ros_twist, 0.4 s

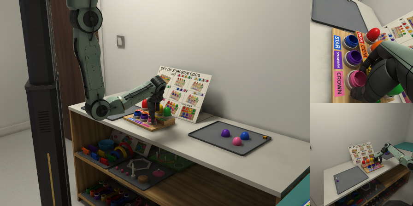R 416 243 813, 0 0 -100, 10 99 0, 30, tips 19 22 149, 20 87 151, 8 54 76, -14 52 68. Camera 45 -1455 1468, 21 93 -31, 97 -23 -1

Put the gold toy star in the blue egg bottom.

twist: {linear: {x: 0.022, y: -0.013, z: 0.097}, angular: {x: 0.00, y: 0.00, z: -0.05}}
gripper: {position: 0.035}
thumb: {thumb_x: 0.000, thumb_y: 0.004, thumb_z: 0.000}
index: {index_x: 0.000, index_y: 0.007, index_z: -0.002}
middle: {middle_x: 0.000, middle_y: -0.001, middle_z: 0.030}
ring: {ring_x: 0.003, ring_y: -0.006, ring_z: 0.023}
